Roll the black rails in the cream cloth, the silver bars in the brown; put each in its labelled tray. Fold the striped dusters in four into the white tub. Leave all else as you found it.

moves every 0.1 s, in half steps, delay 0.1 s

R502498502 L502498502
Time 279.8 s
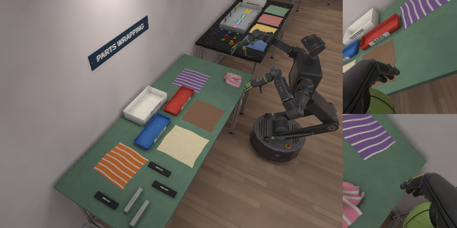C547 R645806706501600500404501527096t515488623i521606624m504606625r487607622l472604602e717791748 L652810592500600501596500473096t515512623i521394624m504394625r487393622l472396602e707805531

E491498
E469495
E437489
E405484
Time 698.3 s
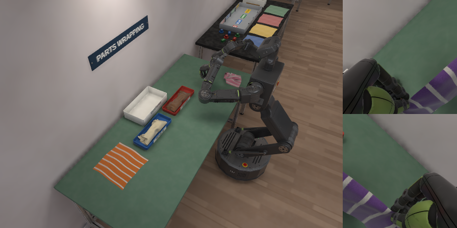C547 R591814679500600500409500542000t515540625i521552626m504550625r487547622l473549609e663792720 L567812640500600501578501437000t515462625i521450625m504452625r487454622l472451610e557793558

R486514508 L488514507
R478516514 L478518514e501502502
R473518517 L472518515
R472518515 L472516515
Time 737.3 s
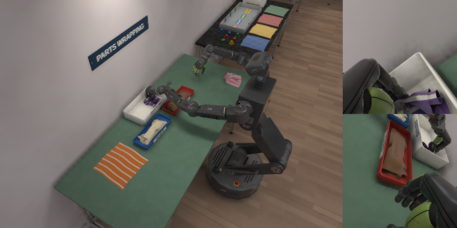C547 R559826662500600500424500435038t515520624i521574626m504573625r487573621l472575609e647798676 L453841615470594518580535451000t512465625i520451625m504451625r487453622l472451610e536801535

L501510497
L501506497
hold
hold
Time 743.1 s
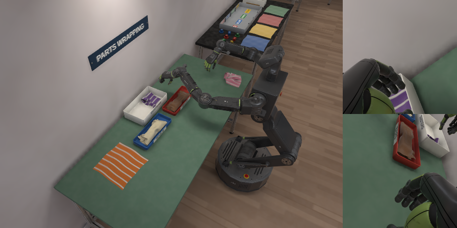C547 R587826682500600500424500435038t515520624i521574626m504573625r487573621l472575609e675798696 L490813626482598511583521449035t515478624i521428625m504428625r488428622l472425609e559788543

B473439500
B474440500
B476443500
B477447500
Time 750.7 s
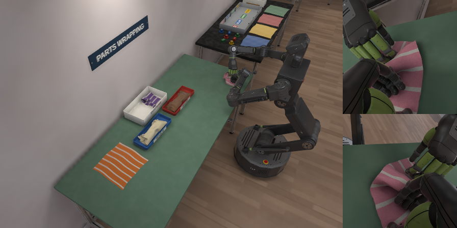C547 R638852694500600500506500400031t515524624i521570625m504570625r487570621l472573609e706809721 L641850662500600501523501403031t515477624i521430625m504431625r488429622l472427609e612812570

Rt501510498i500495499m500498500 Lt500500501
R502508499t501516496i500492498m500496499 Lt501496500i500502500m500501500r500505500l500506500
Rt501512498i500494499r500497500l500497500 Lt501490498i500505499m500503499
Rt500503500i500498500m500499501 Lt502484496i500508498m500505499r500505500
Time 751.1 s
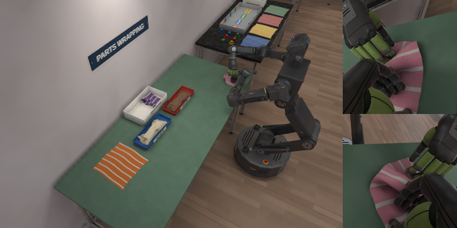C547 R638852694500600500506500400015t516535622i521564624m504567624r488566621l472568609e706809721 L641850662500600501523501403030t515476624i521431625m504431625r488432622l472430609e612812570

Rt499496502i500501501m500500501r500497500l500497500 Lt501489498i500505499r500503500l500502500
Rm500500501l500497500 Lt500498500i500502500m500502500r500503500l500502500
Rt499495501r500497500 Lt499504502i500499501m500500501r500503500l500503500
Rm500499501l500498500 Lm500500501r500503500
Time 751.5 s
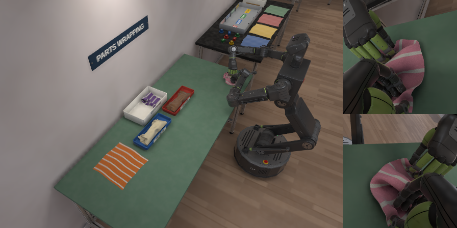C547 R638852694500600500506500400014t516535623i521563624m504565624r488563621l472564609e706809721 L641851662500600501523501403013t516464622i521437624m504435624r488436622l472434609e612813570

Rt500496501m500500501 Lt499504501l500502500
Rt500501500i500499500m500499501 Lt500499499i500502500m500502500r500502500l500502500
R502504499t501507498i500496499m500498500 L502504499t501492498i500505500m500504500
Rt501512497i500494499m500497500 L502504499500500500500t501490497i500506499
Rt501511497m500497500r500499500l501499500 Lt501491498i500505499m500503500r500501500l500501500
R503504498500500500500i500496499r500498500 L501504497t500494498i500504499m500503499r500502500l500502500
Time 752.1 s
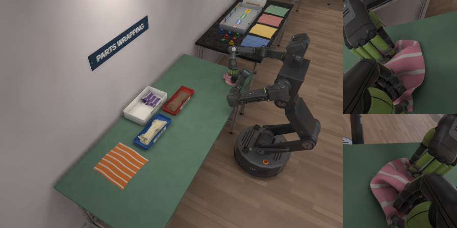C547 R638852694500600500506500400007t516538621i521560624m504563624r488561621l472563609e706809721 L641851663500600501523501403005t516460621i521440624m504439624r488440622l472438609e612813570

Rt500504499i500497499m500497500r500497500l500497500 Lt500496499i500504499m500502500r500503500l500503500
R503504498499500498500t500504499i500496499 L502504499500500500500t500496499m500502500
R501504497496500498500 L500504500503500501500m500502500
Rm500499500r500499501l500499500 Lt500495498i499504499r500501500l500501500
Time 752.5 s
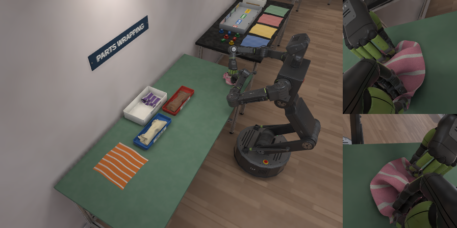C547 R638853694500600499506499400000t516543620i521558623m504559623r488558621l472560609e706810721 L641851663500600502523502403001t516457621i521442623m504441624r488442622l472440609e612813570

Rt500505498i499495499m500499500r500499501l500498500 Lm500502500r500501500l500501500
Lt500494498i500505499
Rm500499500r500499500 L501506497i500505499r500501500l500501500
R502504499t501506498m500498500r500499500 Lm500502500r500501500
Lt501493498i500505499r500502500l501502500
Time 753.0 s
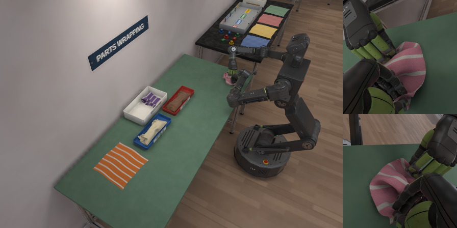C547 R638852694500600498506498400000t516543621i520557624m504557623r488556622l472558609e705810720 L641851663499600503523504403000t516458621i521443624m504443624r488444622l472442609e612813569

Ri500495498r500499500
Rt501507498i500494498l501499500 Lt501492498
Rr500499500 Li499506498m500502499l500501500
L501506497m500503499r500501500
R502498499m500499500r500499500l500499500 L501500497t501491497
R503490501 L500492496t501491497i500507498l500501500
R504480502i500493498 L500482493r500501500
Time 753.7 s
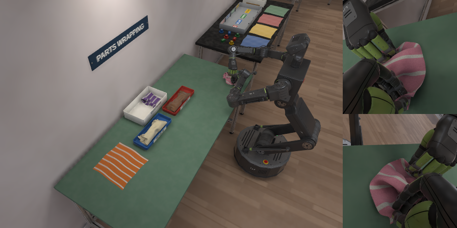C547 R638852694501600498506498400000t516544621i521558624m504556623r488555622l473557609e705810720 L641851663499600503523503403000t516458622i520443624m504444624r488446622l473444609e612813569

R505472501t501507497m500499500r500499500 L502472492m500503499
R504470500l500499500 L503470493t501491496l500501500
R505472501i499492498m500498500 L501470495i499508497r500501500
R504472502 L499470494
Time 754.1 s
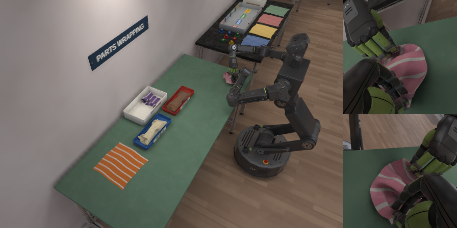C547 R639848695501600498506498400000t516544621i521557625m504556624r488554622l473556609e706808721 L641846662499600503523503403000t516458622i521442625m504444624r488447622l472445609e611811569

R504474502t501507498r500499500 L500472493
R503478501t501508497l500499500 L501478495
R503484501i500492497m500498499 L501486497
Rr500499500l500499500
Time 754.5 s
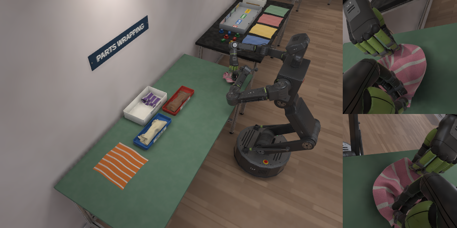C547 R639843695501600498506498400000t515545621i521557625m504555624r488553622l472555609e706806722 L641841661499600503523503403000t516458622i520443625m504444624r488448622l472446609e610808569

hold
R501498497 L501498497
hold
hold
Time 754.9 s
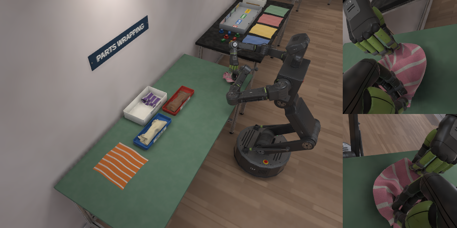C547 R639842696501600498506498400000t515546621i521557625m504554623r488552622l472554609e706806722 L640840661499600503523503403000t516458622i520443625m504444624r488448622l472446609e610808569

hold
L502498499
Rt501493504i500500501m500500502r500496500l500497500
Rt501494504i500498501m500499502r500499500l500499500
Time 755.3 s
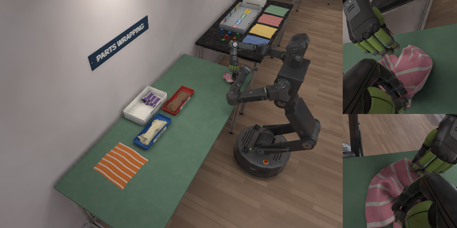C547 R639842695501600498506498400000t514547620i521554624m504554623r488552622l472554609e706806722 L641840661499600503523503403000t516458622i520443625m504444624r488448622l472446609e610808569

Rm500498502
R503498498500504500500t500484501i500512500m500513500r500513500l500513500
R510498496500510500500t500477500i500519500m500521500r500525500l499521501
R513500494501516502500t500479500i500520500
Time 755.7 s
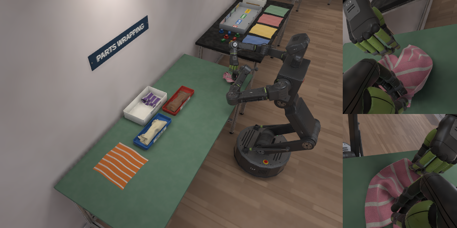C547 R639842695501600498505498400001t515539624i521555625m504555626r488553622l472555609e706806722 L640840661499600503523503403000t516458622i520443625m504444624r488448622l472446609e610808569

R517502494503522501500i500512500m500512500r500513500l500511500
R519504493502526499500r500505500l501507499
R515506493503528501500l501505499
R509508495501524502500
